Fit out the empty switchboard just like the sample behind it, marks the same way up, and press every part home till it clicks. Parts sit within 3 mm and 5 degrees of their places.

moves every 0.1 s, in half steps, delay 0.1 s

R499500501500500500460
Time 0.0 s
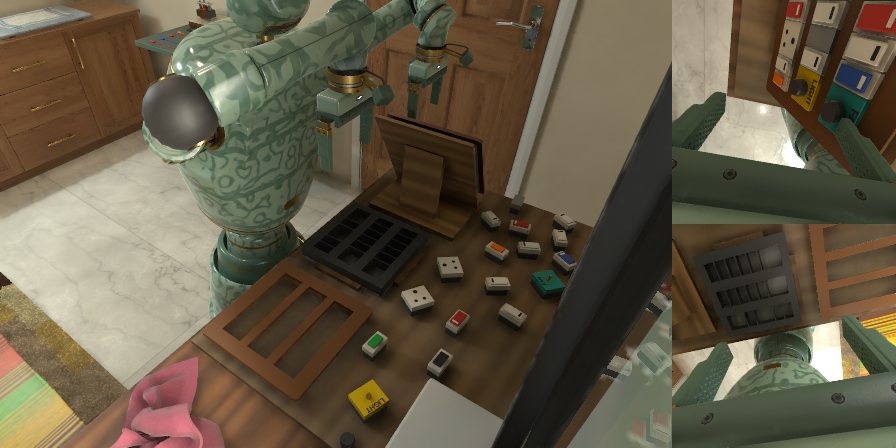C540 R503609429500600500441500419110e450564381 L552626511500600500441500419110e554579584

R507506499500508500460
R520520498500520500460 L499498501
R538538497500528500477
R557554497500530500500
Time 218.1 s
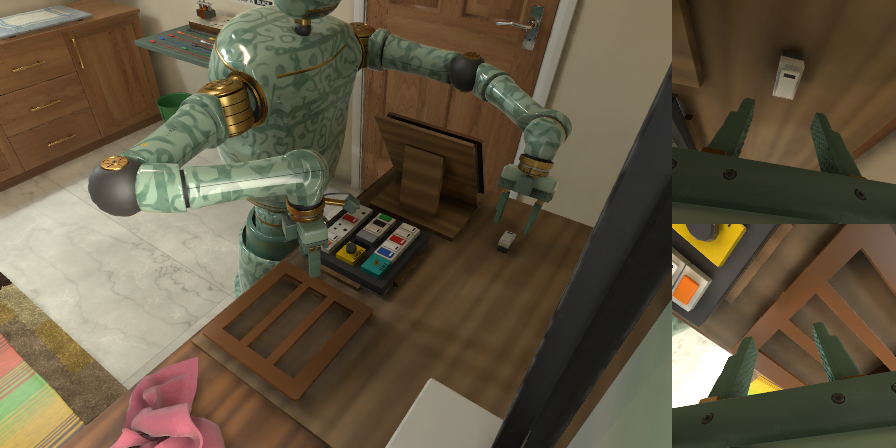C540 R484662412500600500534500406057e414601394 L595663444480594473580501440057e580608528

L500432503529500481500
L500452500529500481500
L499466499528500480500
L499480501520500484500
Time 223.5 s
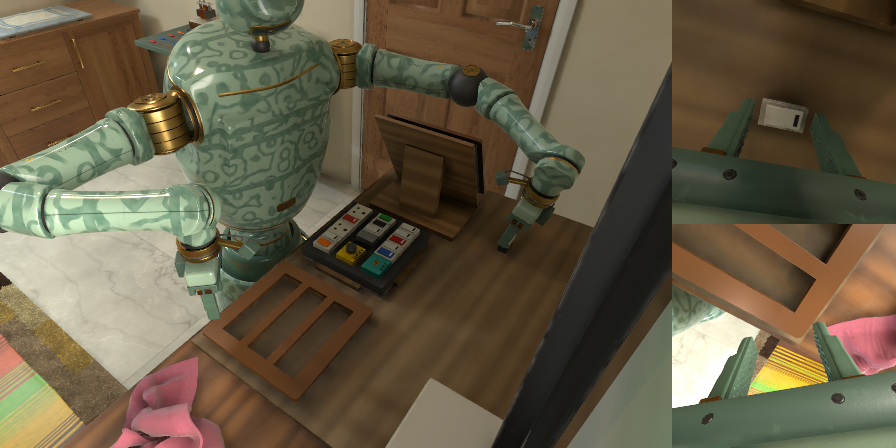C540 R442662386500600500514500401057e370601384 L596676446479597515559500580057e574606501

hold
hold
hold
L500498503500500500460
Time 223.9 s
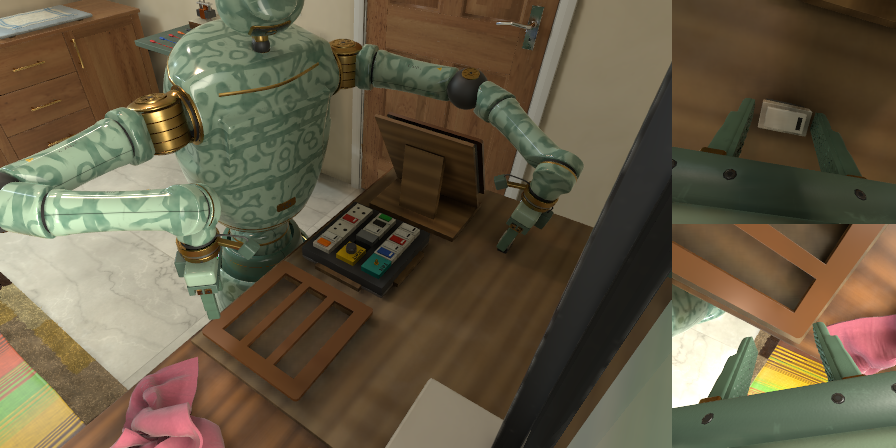C540 R442662386500600500514500401057e370601384 L596677446479597515559500580057e574607501

L499498501500500500460
L500498500500500500460
L500498500500500500490
L499490501500500500490
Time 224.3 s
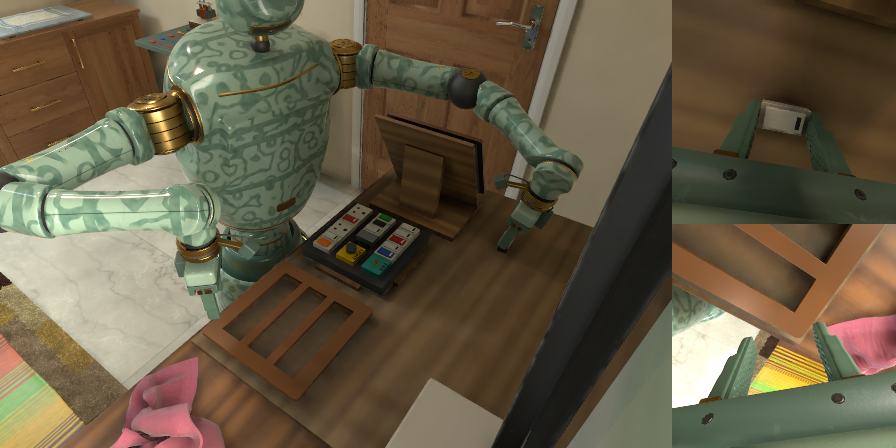C540 R442662386500600500514500401057e370601384 L596677446479597515559500580045e574607501

L499474501500500500490
L489450500500512500500
L472428499500534500500
L445422496500550500500
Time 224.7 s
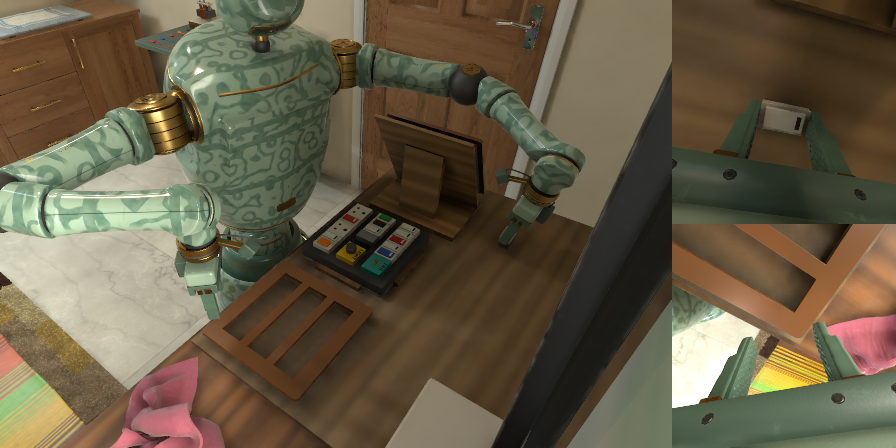C540 R442662386500600500514500401057e370601384 L595672446479597516562500579045e574604502

L414432495501554501500
L388450494501554501500
L377472494501554501500
L373486492501556501500
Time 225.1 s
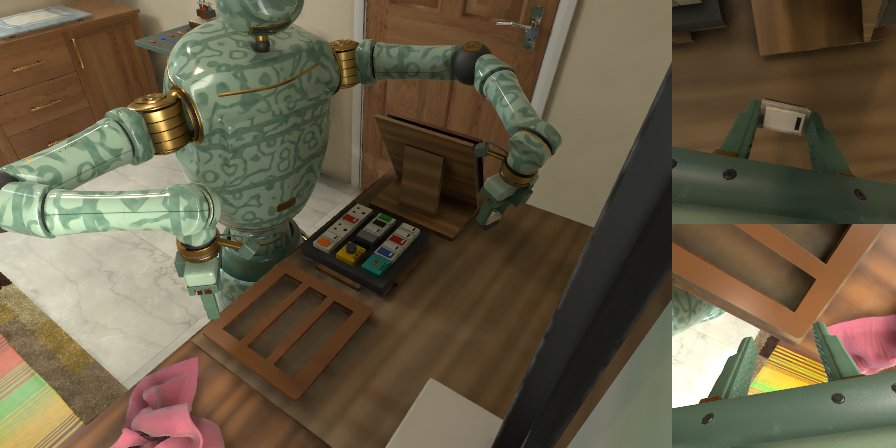C540 R442662386500600500514500401057e370601384 L579658445488597522587500550045e575593505

L372494491501556501500
L369498491501556501500
L369500491500554503500
L370502489500554503500
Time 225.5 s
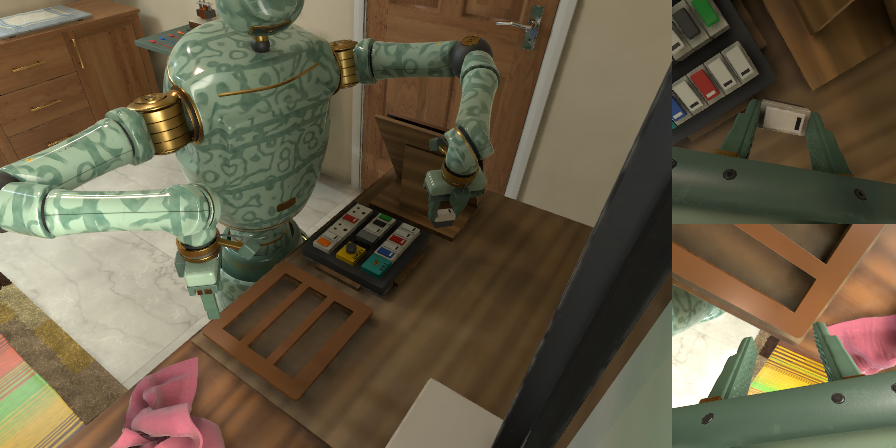C540 R442662386500600500514500401057e370601384 L552656444498597525599499511045e572589499

L369502491501556501500
L377508491501556501500
L389514491501556501500e453512432
L408520492500552503500e457516442
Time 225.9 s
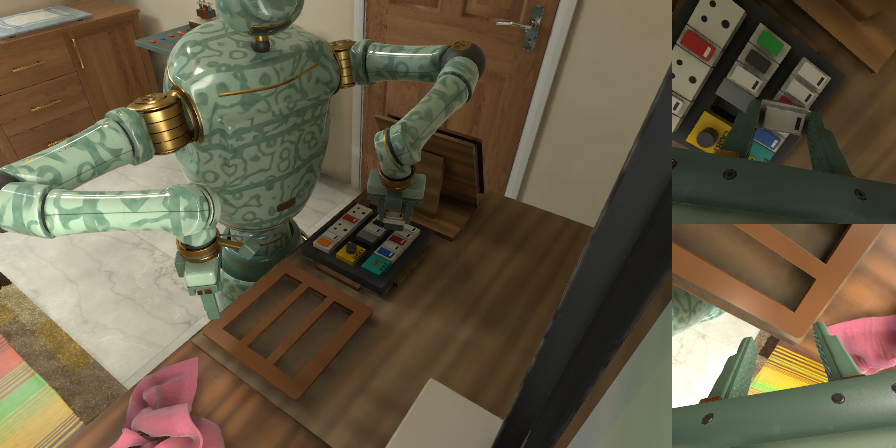C540 R442662386500600500514500401057e370601384 L526657442508597525596499472045e564588486

L435526495500546503500e462510456
L462528497499534501500e474510472
L483526499
L496518501
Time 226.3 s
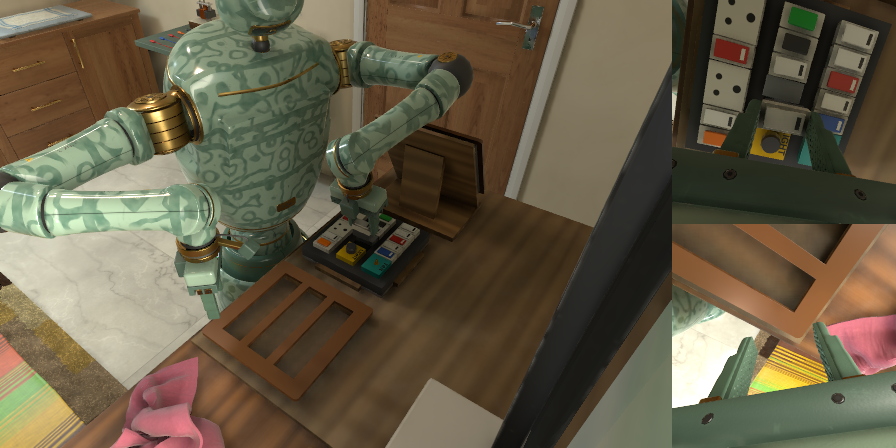C540 R442662386500600500514500401057e370601384 L511662441515597521581500442045e556590476

L500508500500500500500
hold
L499498501
hold
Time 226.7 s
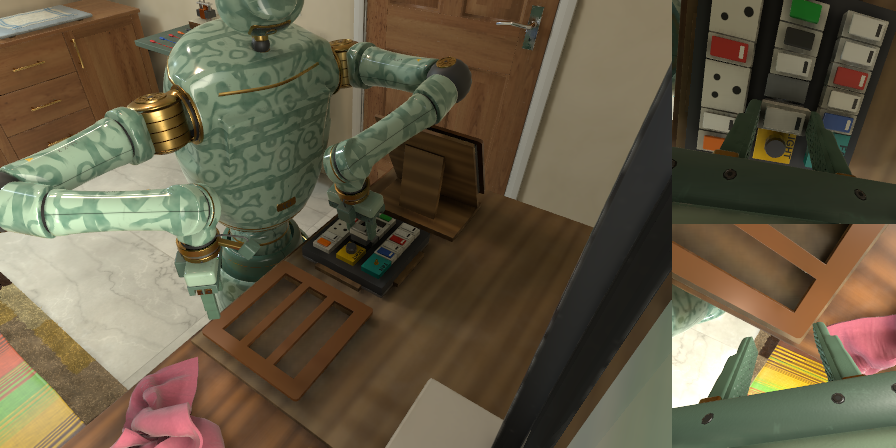C540 R442662386500600500514500401057e370601384 L510665441515597521580500440045e556592475

L500502500
L500506500500498503500
L501508501
L501510501500500503500
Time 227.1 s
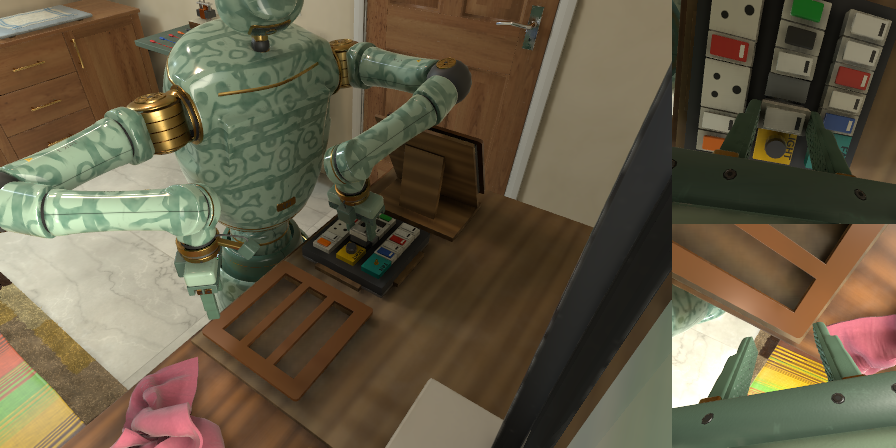C540 R442662386500600500514500401057e370601384 L510666440514597521581501441045e556593475

L500512500
L499512501
L499510501
L499510501
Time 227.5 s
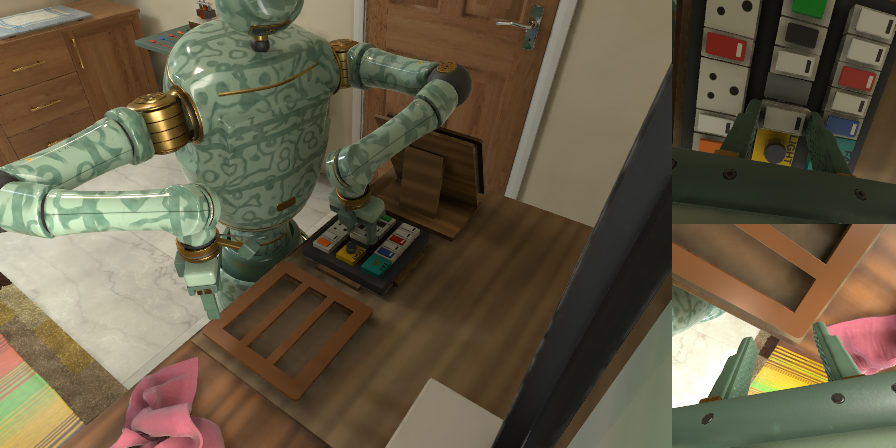C540 R442662386500600500514500401057e370601384 L510668441513597521581502441045e557595476

L500510500
L500510500
L500512503
L500512503
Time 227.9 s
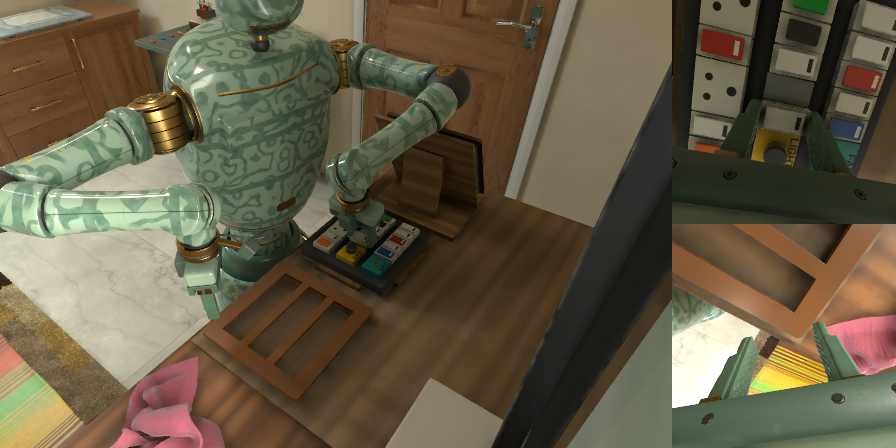C540 R442662386500600500514500401057e370601384 L510670440513597521581502441045e556596475

L500512503
L500514503
L500514503
L500514503
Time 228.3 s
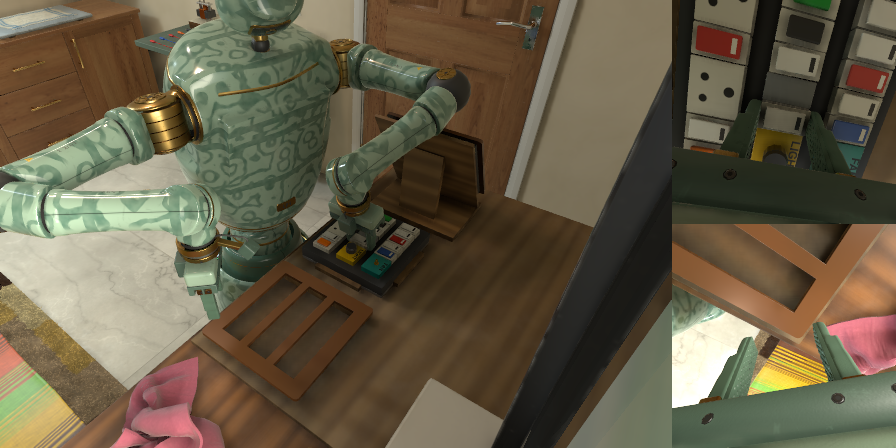C540 R442662386500600500514500401057e370601384 L510673440513597521581502441045e556597475

L500516503
L500520503
L500520503
L500522503
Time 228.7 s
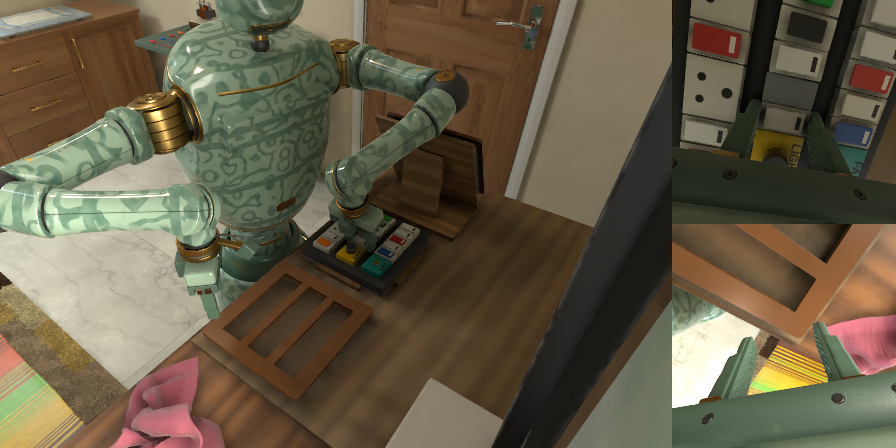C540 R442662386500600500514500401057e370601384 L510674440514597520581501441045e556598475

L500520503
L501500499501500501500
L500500500
hold
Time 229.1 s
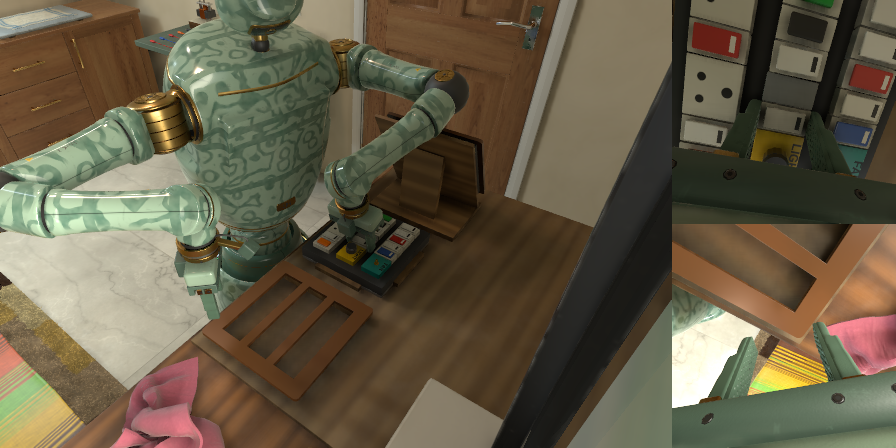C540 R442662386500600500514500401057e370601384 L510674440514597521581501441045e556598474

hold
hold
hold
R517500506500482500540 L500502503500500503512
R539502513500464500540 L500498503
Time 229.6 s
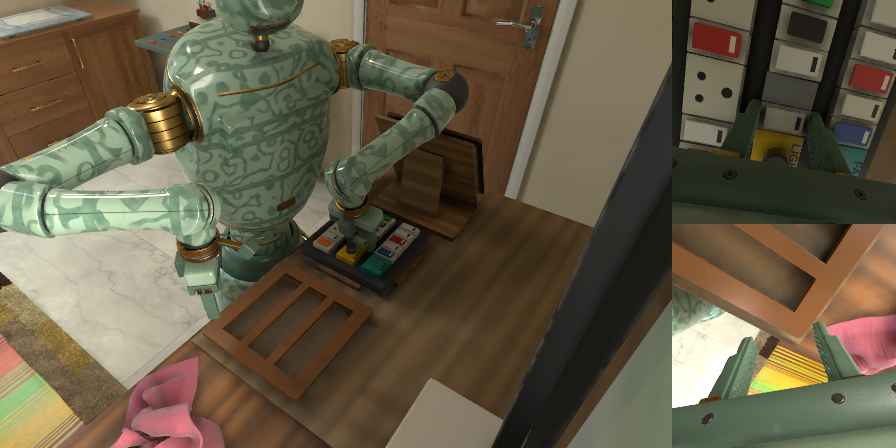C540 R442662386500600500514500401057e370601384 L510674440514597521581501441045e556598474

R566504521500456500540 L501482501500500500500
R584504526500454500500 L506464500
R598506532500454500500 L528452495496500501500
R606508535500456500500e623490468 L560452491493500504500
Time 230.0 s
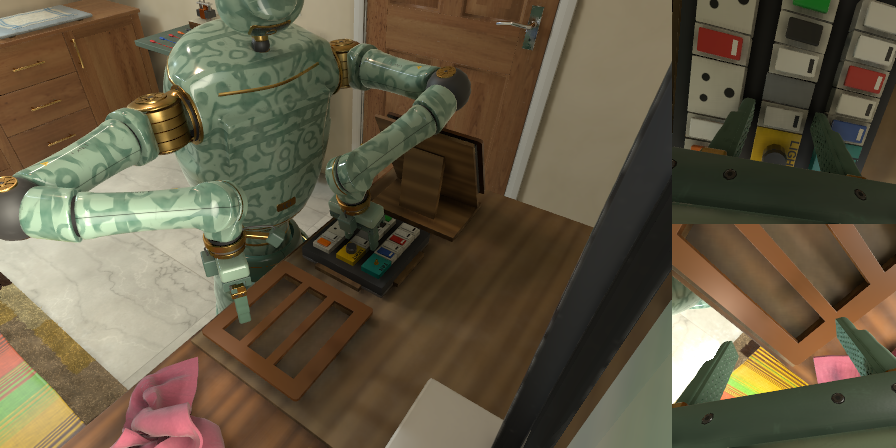C540 R455663390500600500542500409098e384599377 L511670440514597521581501441057e556596475

R606512535499456499500e623492479 L587464488491500505500
R596516531499456499500 L601478486490500507500
R574522524501456499500 L604486483490500507500
R550526516501462499500 L604490483490500507500
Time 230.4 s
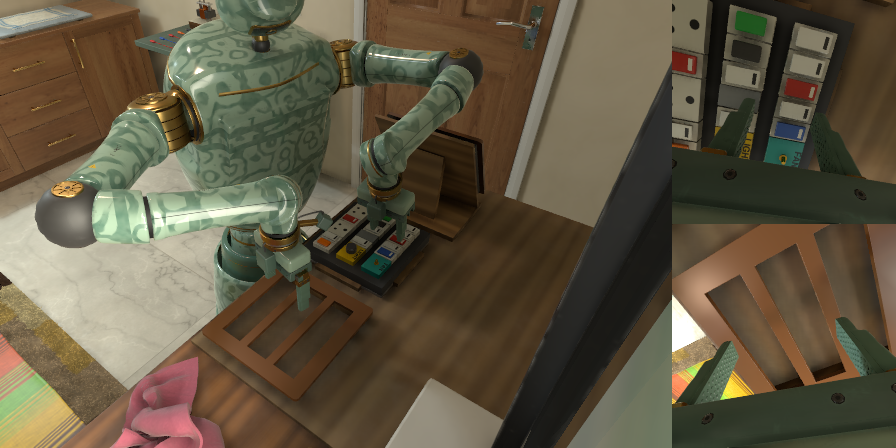C540 R476666397499600500569501427098e410598372 L527663438510598514581501441057e565591486

R525526509499476499500 L603492484491500505500
R510520505 L598494485491500505500
R501510501 L580494489490500507500
L560496491490500507500
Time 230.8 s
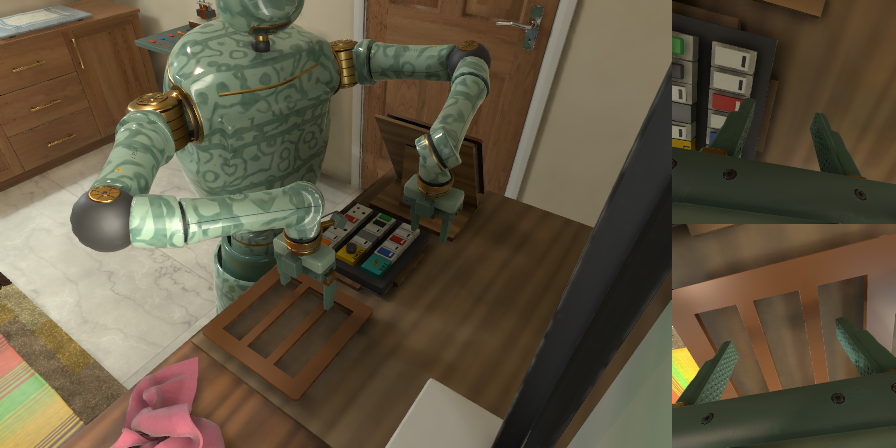C540 R483671399499600500581501442098e418600373 L549661434505600508581501441057e571591497

L540498493490500504500
L526498495490500504500
L513498499
hold
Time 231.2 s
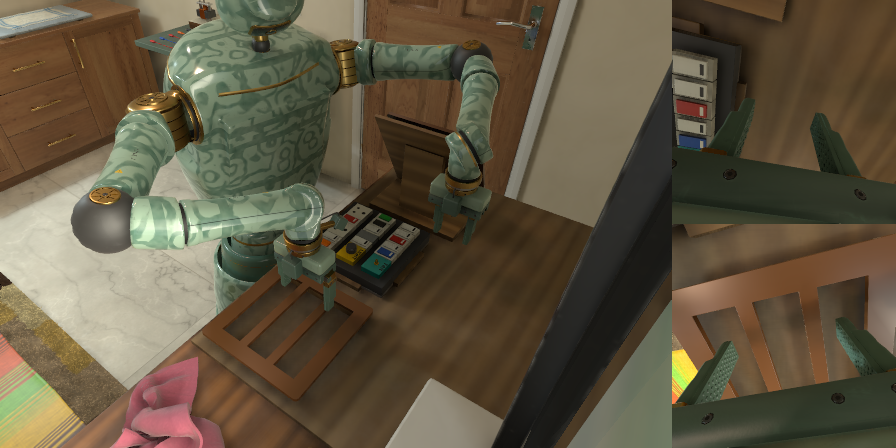C540 R483671399499600500581500441098e418601373 L559661432500600501580500441057e574592502

hold
hold
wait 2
L497500500
hold
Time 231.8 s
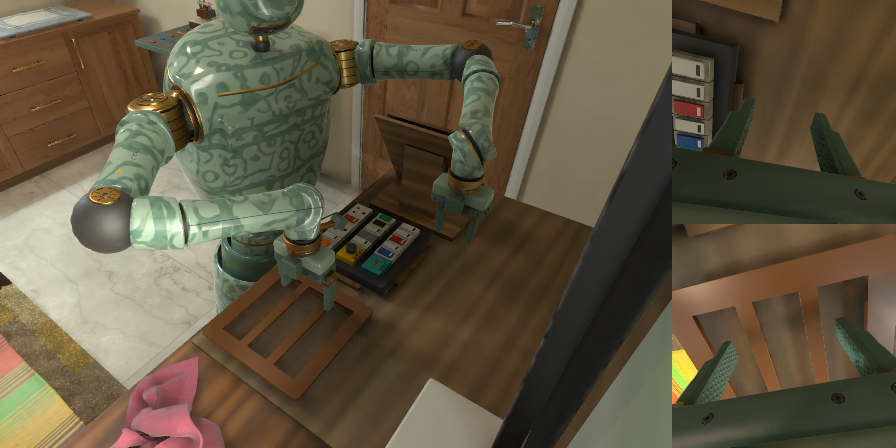C540 R483671399499600500581500441098e418601373 L560661432500600500581500441057e574593503

hold
hold
R499514501
R499526501503500500500
R497530500
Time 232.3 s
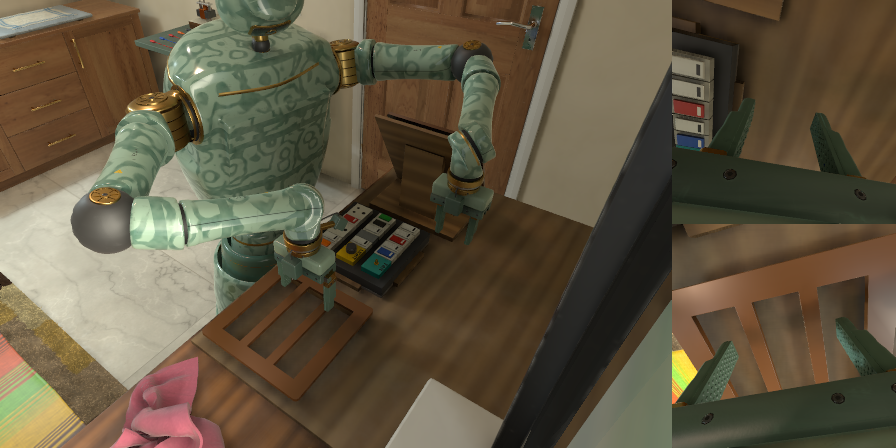C540 R483672399499600500581500441098e418601373 L559661432500600500581500441057e574593503

R497524500
R499516501
R501508501
R500504500
